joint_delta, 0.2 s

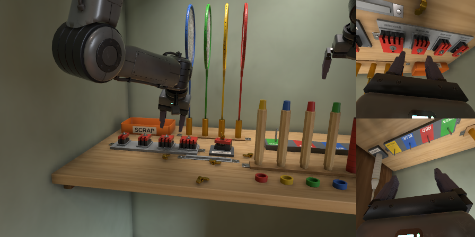R joints -2 18 1 123 -70 -79 88, 460 -256 268, 57 -8 -82, 16 99 2, 94. L joints -12 14 -19 102 26 -65 -1, 427 266 90, 42 19 -89, -6 98 18, 53. Torso joints 533. Base. Camera -450 80 318, 96 18 -22, 19 -98 1

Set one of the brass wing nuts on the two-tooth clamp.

R500502499500501501500500 L496471531505503442650500 B500500500
